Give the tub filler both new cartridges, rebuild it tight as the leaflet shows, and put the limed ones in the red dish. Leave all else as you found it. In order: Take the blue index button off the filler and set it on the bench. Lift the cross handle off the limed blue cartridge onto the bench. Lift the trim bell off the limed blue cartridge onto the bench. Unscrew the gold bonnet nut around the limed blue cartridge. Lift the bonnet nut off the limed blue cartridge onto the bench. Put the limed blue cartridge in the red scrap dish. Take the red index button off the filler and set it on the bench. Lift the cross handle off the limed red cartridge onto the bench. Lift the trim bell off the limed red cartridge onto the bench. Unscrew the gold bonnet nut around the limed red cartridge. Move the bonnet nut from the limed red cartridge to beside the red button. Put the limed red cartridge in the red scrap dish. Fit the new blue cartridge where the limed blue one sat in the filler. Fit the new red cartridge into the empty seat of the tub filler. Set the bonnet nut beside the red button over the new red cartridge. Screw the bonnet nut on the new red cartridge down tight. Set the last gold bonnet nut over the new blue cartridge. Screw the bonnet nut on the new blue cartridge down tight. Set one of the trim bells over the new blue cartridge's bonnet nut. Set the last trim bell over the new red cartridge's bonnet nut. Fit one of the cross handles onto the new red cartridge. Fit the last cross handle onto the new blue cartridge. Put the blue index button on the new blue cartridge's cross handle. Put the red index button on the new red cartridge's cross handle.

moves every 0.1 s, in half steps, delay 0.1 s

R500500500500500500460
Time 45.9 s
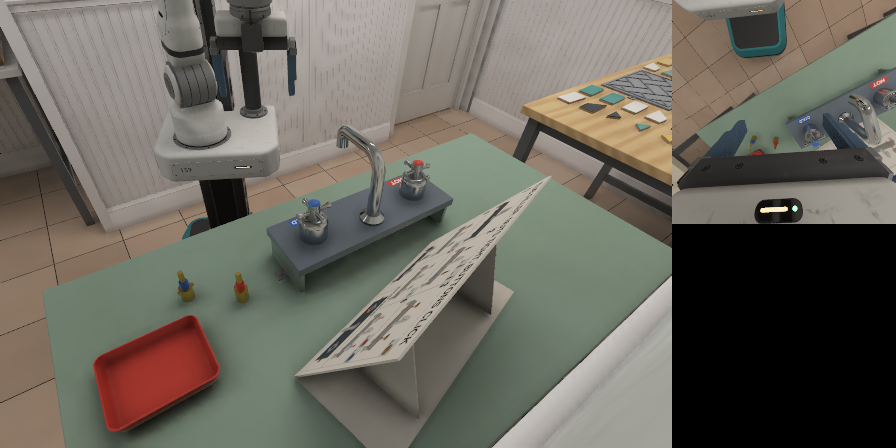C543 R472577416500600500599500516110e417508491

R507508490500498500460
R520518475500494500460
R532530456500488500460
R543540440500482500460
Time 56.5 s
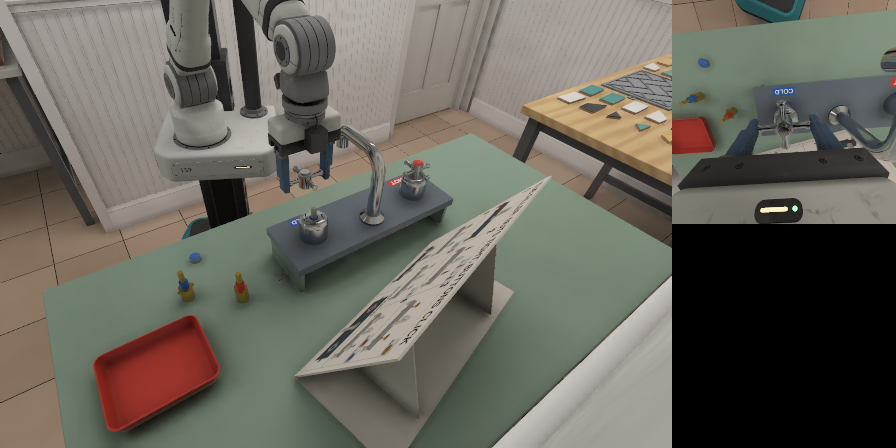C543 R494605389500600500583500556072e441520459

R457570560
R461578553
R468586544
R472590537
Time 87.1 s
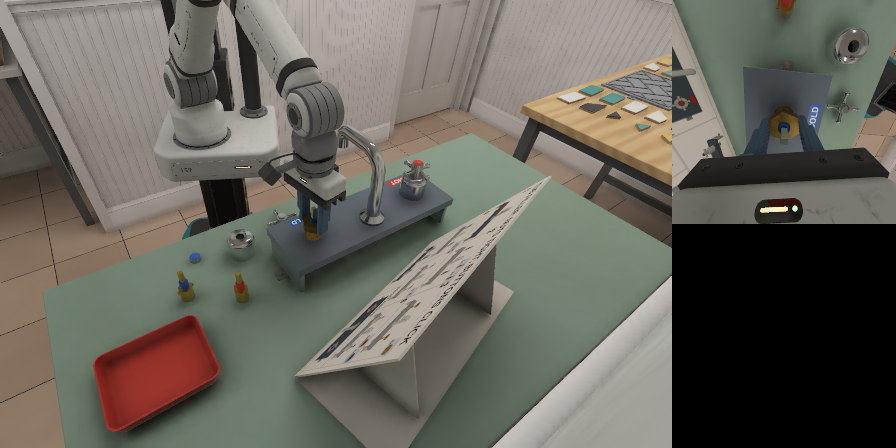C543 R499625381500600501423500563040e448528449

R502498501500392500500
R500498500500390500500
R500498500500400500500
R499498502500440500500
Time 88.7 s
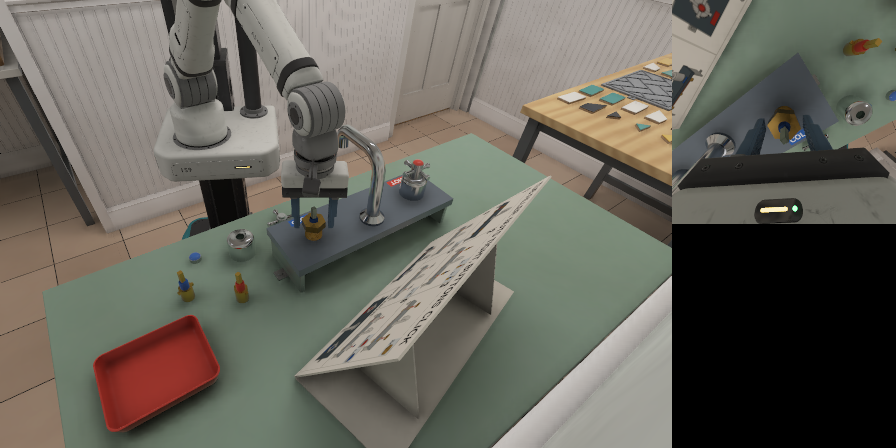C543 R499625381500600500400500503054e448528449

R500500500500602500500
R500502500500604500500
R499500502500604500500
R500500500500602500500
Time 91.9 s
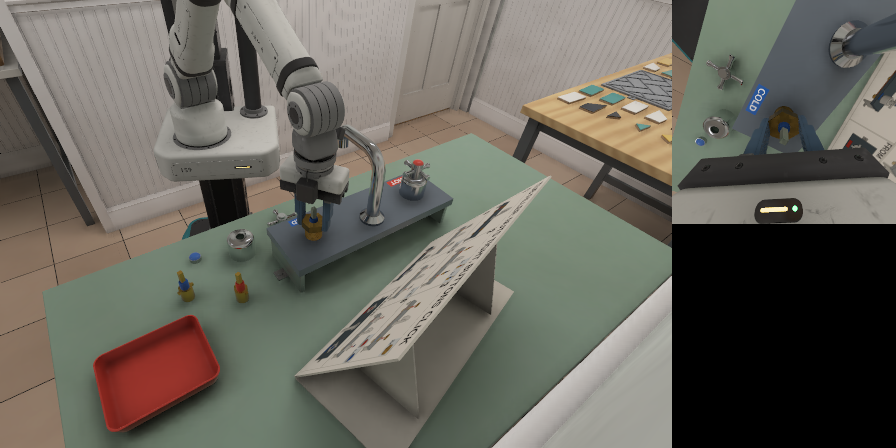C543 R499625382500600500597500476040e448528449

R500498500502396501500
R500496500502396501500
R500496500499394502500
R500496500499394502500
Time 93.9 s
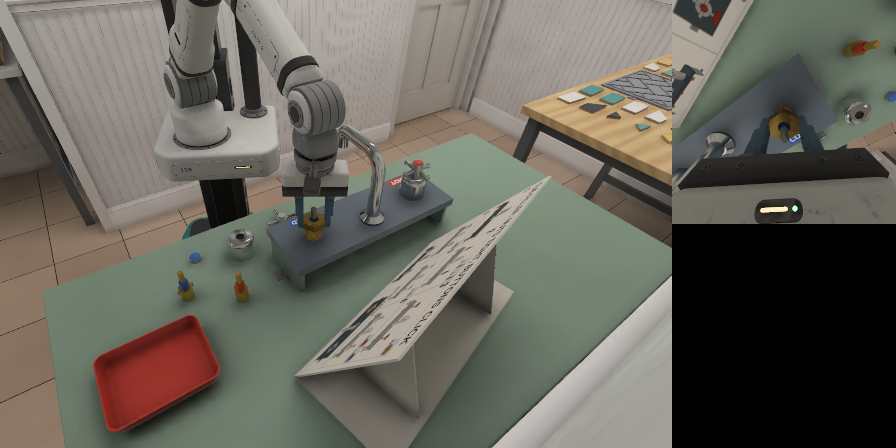C543 R499624381500600500400500493040e448528449

R499470502
R500440500500504500500
R499410498500520500500
R496398493500538500500
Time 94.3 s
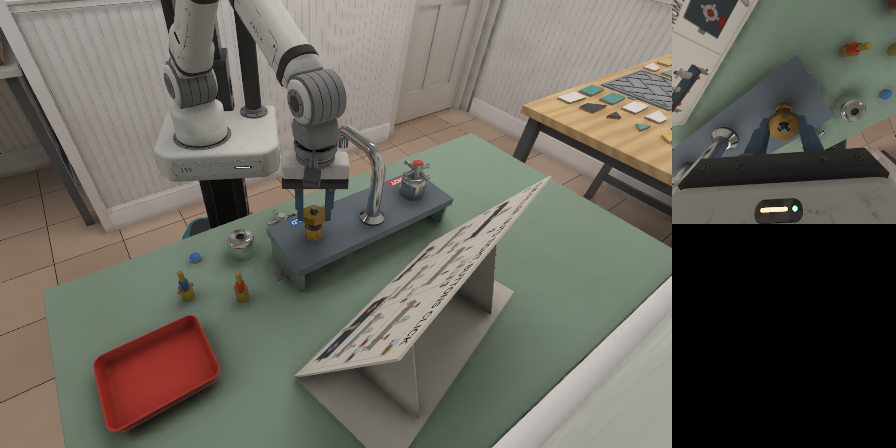C543 R499618381500600500400500494040e447526451

R491410481500550500500
R487436469500556500500
R483474453500562500500
R480506442500568500500
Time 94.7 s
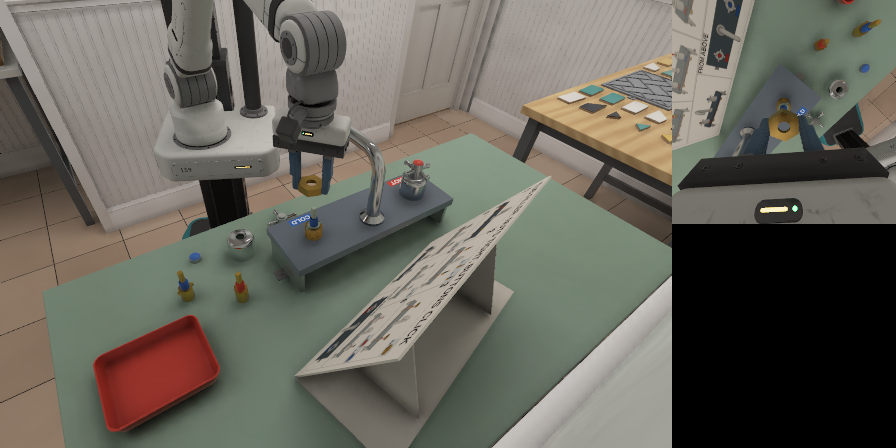C543 R497600377500600500404500527040e444524452

R477532439500576500500
R478546441500580500500
R480552448500582500500
R482554450498584499500
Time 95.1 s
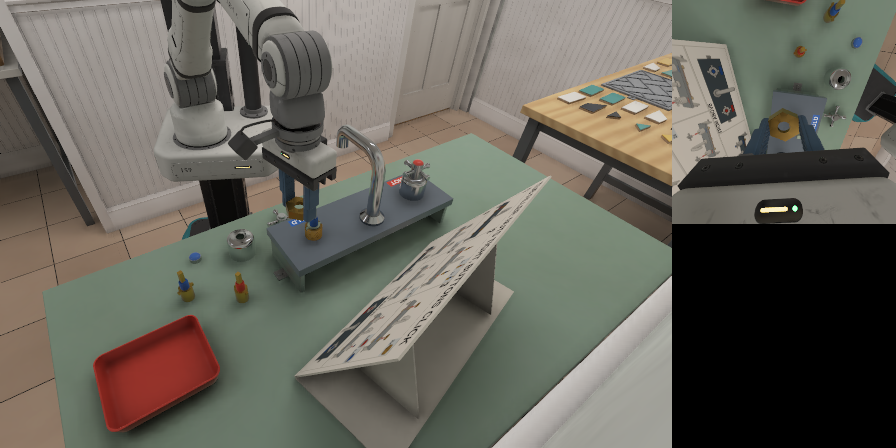C543 R493605365500600501432500574040e445531443

R483558453498584499500
R484558457500584500500
R484560457500584500500
R484562457498584499500
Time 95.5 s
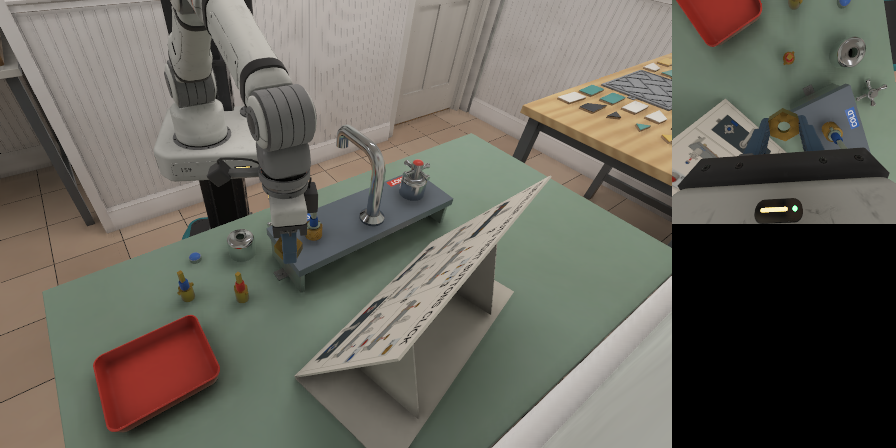C543 R489617355500600501488499599040e446538434

R484566455498584499500
R484570455500582500500
R483578453500582500500
R481582452498578499500
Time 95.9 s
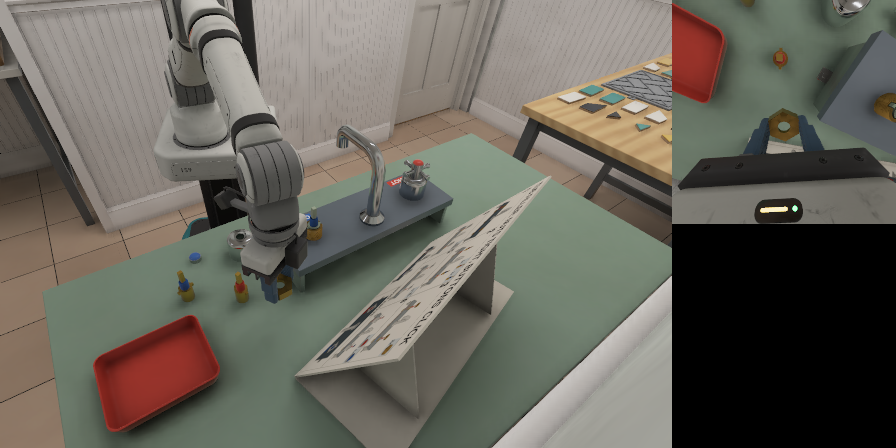C543 R486631345500600501548499588040e446547425

R485574460498560499500
R490560472500538500500
R495540488500518500500
R499524498
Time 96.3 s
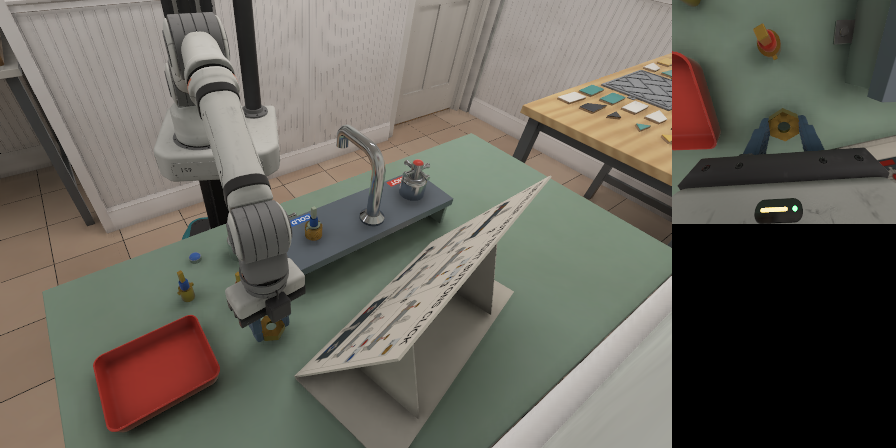C543 R483647337500600501581500558040e447559417

R499510502
hold
R500504500500500500507
hold
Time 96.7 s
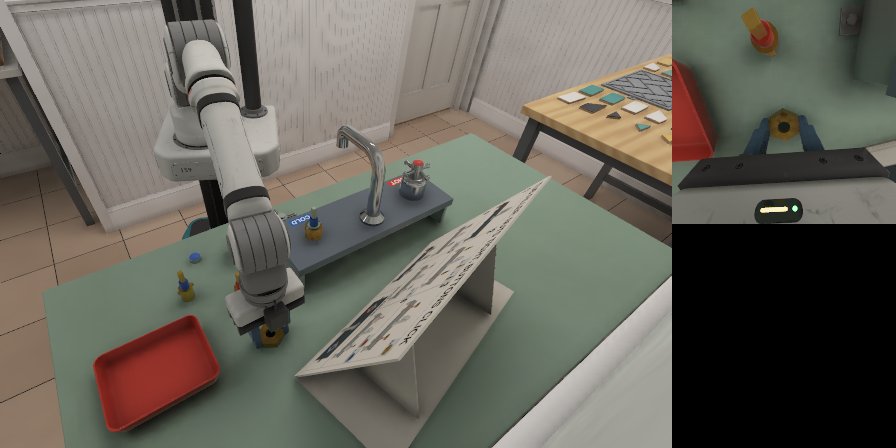C543 R483650336500600500583500556040e447561416

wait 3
R500500500
R500500500500500500518
hold
R499498502
hold
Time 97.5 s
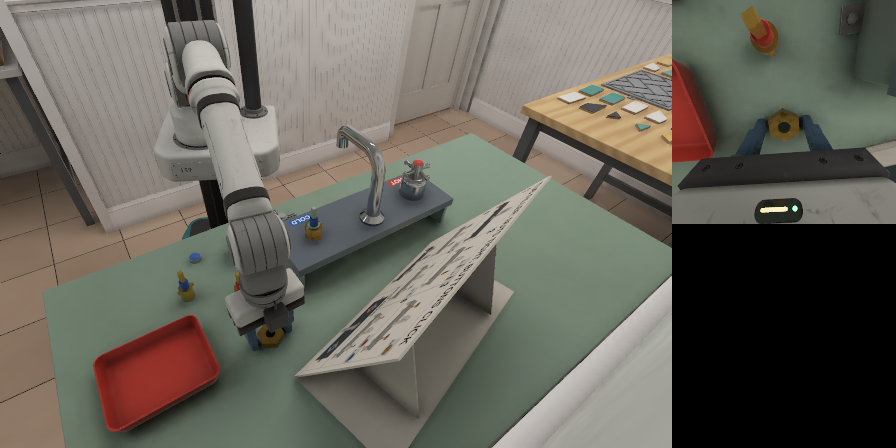C543 R483650336500600500583500556058e447561416

hold
hold
R501472502500500500470
R503442509
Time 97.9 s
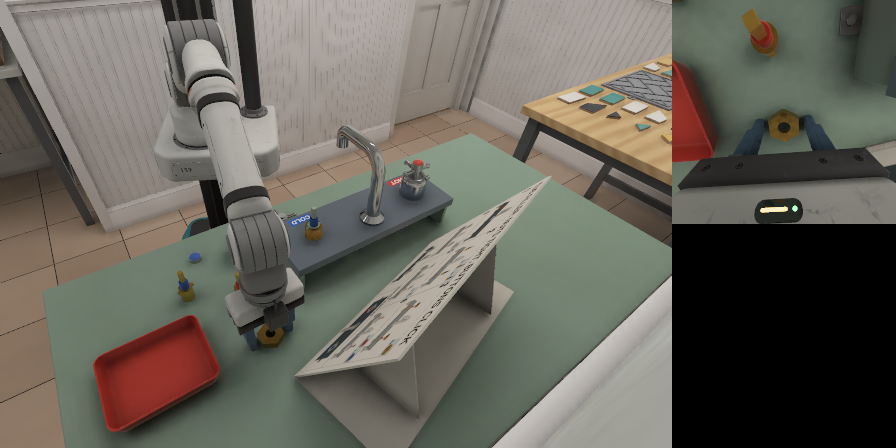C543 R483650336500600500583500556058e447560416

R510420528
R517416547
R523416561
R526422573
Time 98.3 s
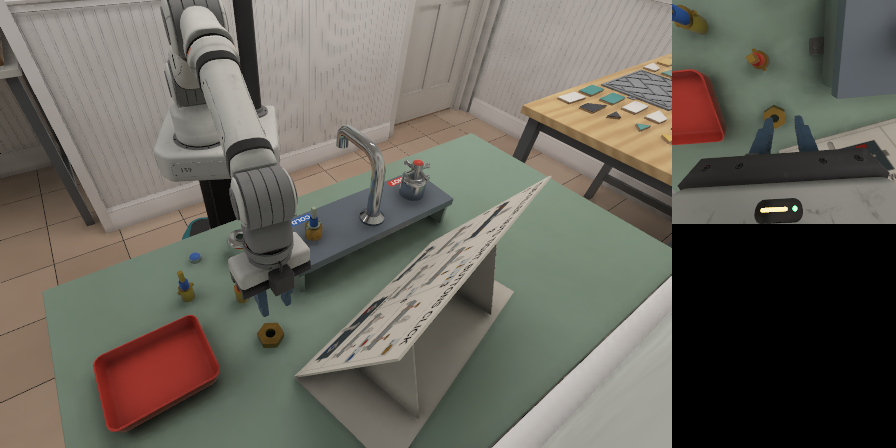C543 R485633343501600500583500556028e446551423

R529428578
R530432580
R531438585
R531444589
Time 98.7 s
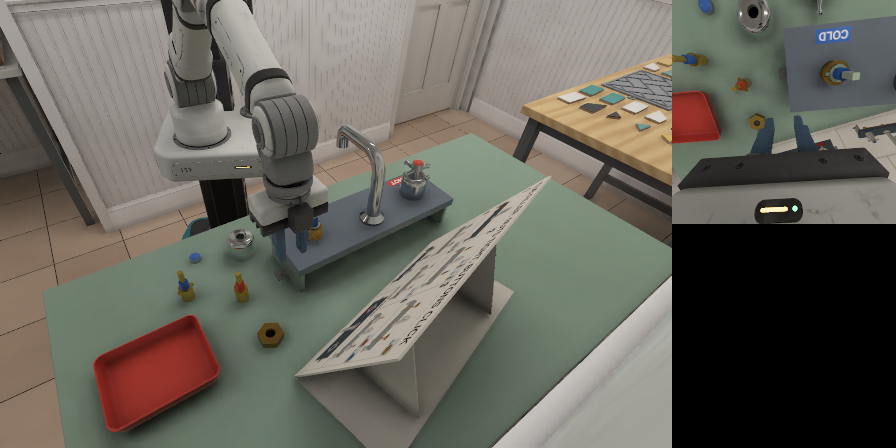C543 R492618360500600500583500556028e446536436

R532458587
R529474582
R523502561
R514524538
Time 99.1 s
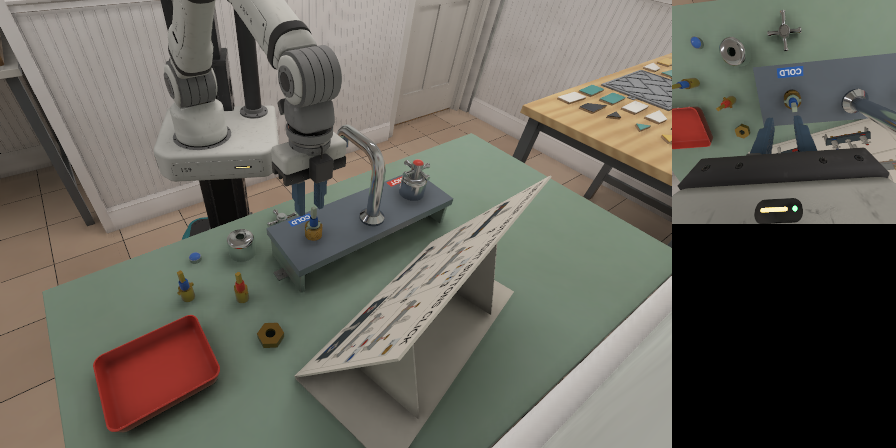C543 R498611378500600500583500556028e445526449

R505544516
R503548505
R500532500
hold
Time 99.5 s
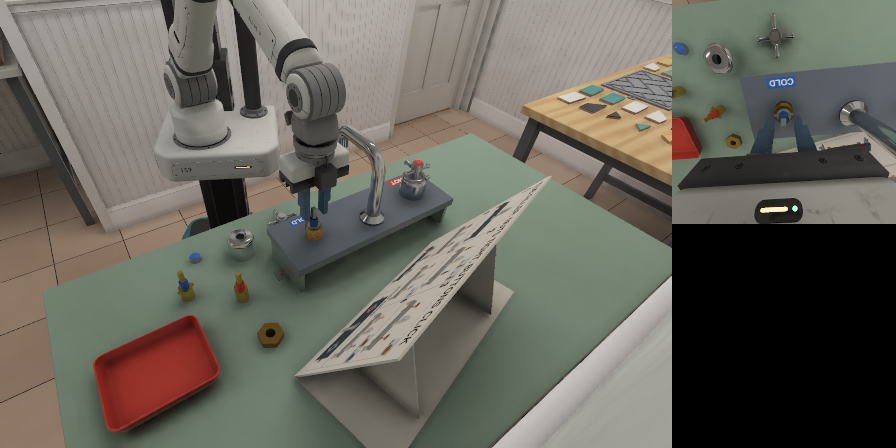C543 R499619381500600500583500556028e446526451

hold
R499498502500500500472
hold
hold
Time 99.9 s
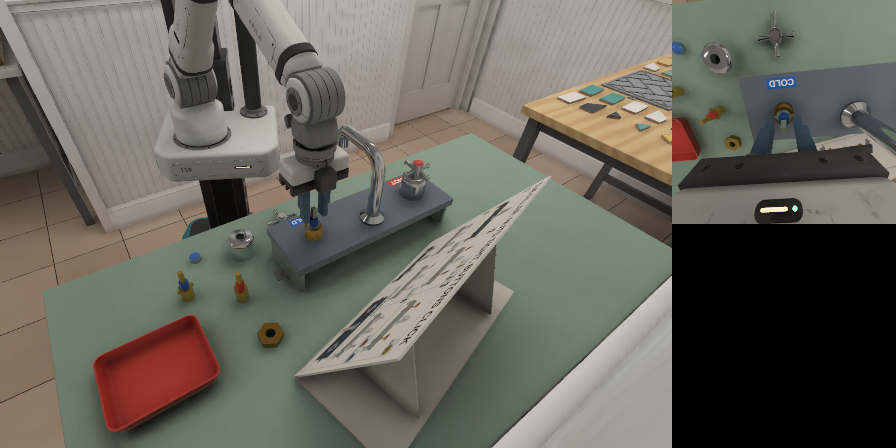C543 R499620382500600500583500556028e447526450

hold
hold
hold
hold
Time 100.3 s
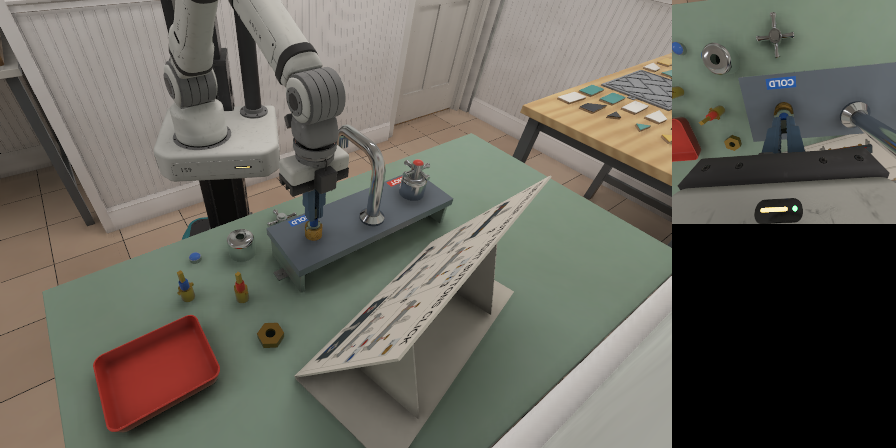C543 R499620382500600500583500556007e447526450

hold
R500468500500500500507
R499436498
R494410494
R486402485
